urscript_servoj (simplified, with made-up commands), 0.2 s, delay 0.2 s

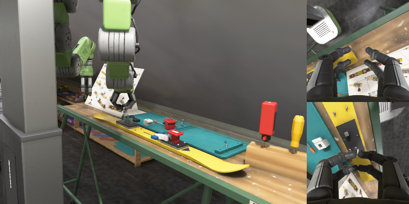R joints -52 1 40 65 139 123 28, 367 183 947, 5 11 -99, -95 31 -1, 3, tips 18 -10 131, 18 9 131, -18 7 131, -18 -7 131. L joints 47 -25 65 72 122 145 -44, 327 465 988, 0 0 -100, 49 87 0, 35, tips 18 26 146, 18 -25 146, -18 -26 146, -18 25 146. Torso joints 833. Base. Camera -359 -856 1249, 65 73 -20, 75 -66 4
right: servoj([-0.9086, 0.0216, 0.6902, 1.1404, 2.4289, 2.1444, 0.4833])
right: rq_move(249)
right: set_thumb([0.018, -0.010, 0.131])
right: set_index([0.018, 0.009, 0.131])
right: set_middle([-0.018, 0.007, 0.131])
right: set_ring([-0.018, -0.007, 0.131])
left: servoj([0.8235, -0.4409, 1.1370, 1.2516, 2.1314, 2.5282, -0.7757])
left: rq_move(185)
left: set_thumb([0.018, 0.026, 0.146])
left: set_index([0.018, -0.025, 0.146])
left: set_middle([-0.018, -0.026, 0.146])
left: set_ring([-0.018, 0.025, 0.146])
set_torso([0.833])
set_base([0.000, 0.000, 0.0000])

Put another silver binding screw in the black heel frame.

right: servoj([-0.9424, 0.1275, 0.5910, 1.0458, 2.5328, 2.0110, 0.4147])
right: rq_move(254)
right: set_thumb([0.018, -0.009, 0.130])
right: set_index([0.018, 0.006, 0.130])
right: set_middle([-0.018, 0.006, 0.130])
right: set_ring([-0.018, -0.006, 0.130])
left: servoj([0.8226, -0.4431, 1.1387, 1.2528, 2.1307, 2.5299, -0.7761])
left: rq_move(184)
left: set_index([0.018, -0.025, 0.147])
set_base([0.000, 0.000, 0.0001])
